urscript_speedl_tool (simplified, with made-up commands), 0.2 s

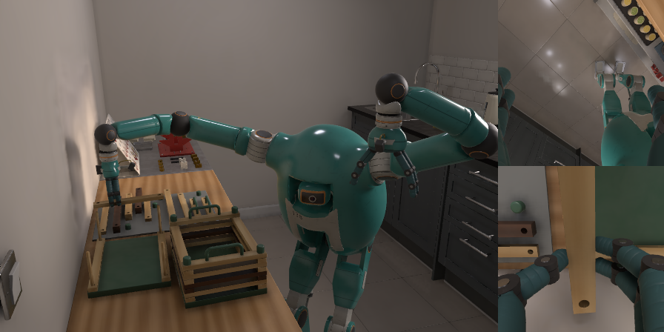R -478 576 1418, 3 100 -4, 31 -4 -95, 19, tips 0 -18 145, 12 18 147, -12 18 146. L 324 383 1013, 0 100 0, -84 0 54, 126, tips 0 75 145, 12 -74 147, -12 -74 147. Base. Camera 1552, -1 31 95, 100 2 0

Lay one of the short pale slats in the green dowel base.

right: speedl(in_tool([-0.020, 0.040, 0.024, 0.00, -0.01, 0.27]), a=5)
right: rq_move(246)
right: set_thumb([0.000, 0.000, 0.000])
right: set_index([0.000, 0.000, 0.000])
right: set_middle([0.000, 0.000, 0.000])
left: speedl(in_tool([0.000, 0.000, 0.000, 0.00, 0.00, 0.00]), a=5)
left: rq_move(0)
left: set_thumb([0.000, 0.000, 0.000])
left: set_index([0.000, 0.000, 0.000])
left: set_middle([0.000, 0.000, 0.000])
set_base([0.000, 0.000, 0.00])
